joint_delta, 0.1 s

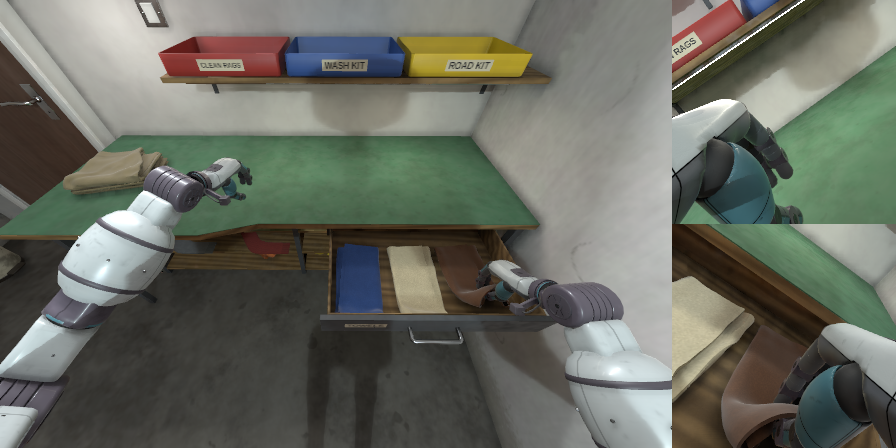R joints 3 34 20 124 37 -65 5, 511 -456 755, 6 0 -100, 100 0 6, 11, tips 18 44 152, 28 73 154, 6 77 154. L joints 46 44 -17 112 30 -53 22, 791 306 924, 41 -7 -91, -90 15 -42, 32, tips 22 -32 153, 30 -84 155, 6 -84 154. Torso joints 449. Base. Head 0 49. Camera 210 0 1403, 66 0 -75, 0 -100 0

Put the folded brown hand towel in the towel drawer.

R507502496497499498502526t505485501i503515500m500508500 L500500500500500500500501t500501500i500499500m500500500 B500500500
